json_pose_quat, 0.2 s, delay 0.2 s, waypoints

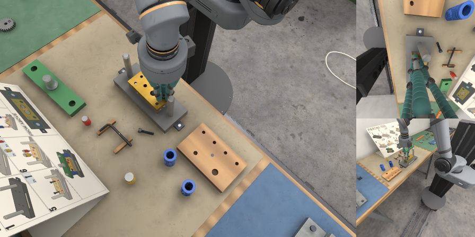R 168 -420 951, 0 0 -100, 72 -70 0, 12. Base. Camera 405 -645 1564, -24 31 -92, 71 70 5
{"arm": {"position": [0.168, -0.420, 0.951], "rotation": [0.002, -0.921, -0.389, -0.001], "gripper": 0.012}, "base": [0.000, 0.000, 0.000]}

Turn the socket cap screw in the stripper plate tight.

{"arm": {"position": [0.168, -0.421, 0.951], "rotation": [0.002, -0.978, -0.211, -0.002], "gripper": 0.000}, "base": [-0.001, 0.000, 0.000]}
